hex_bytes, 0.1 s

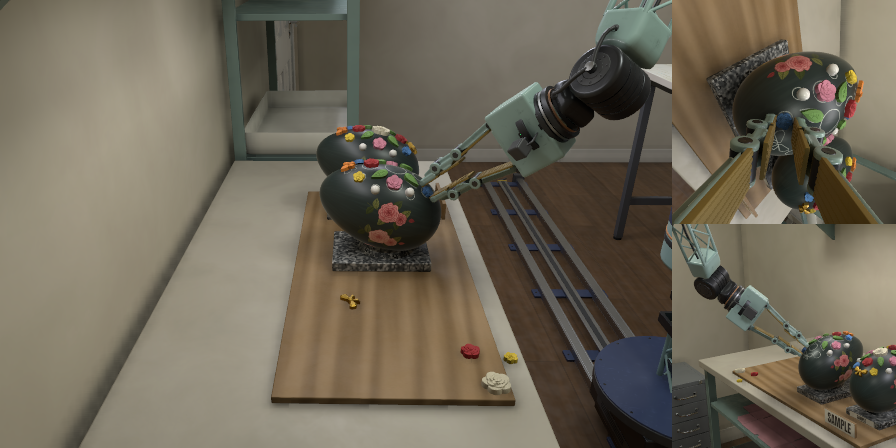R 186 405 1025, -63 64 45, -56 -77 31, 22. Base. Camera 1446, 0 43 90, 100 1 0

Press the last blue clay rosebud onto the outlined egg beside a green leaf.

800800800800800800DFD800800800
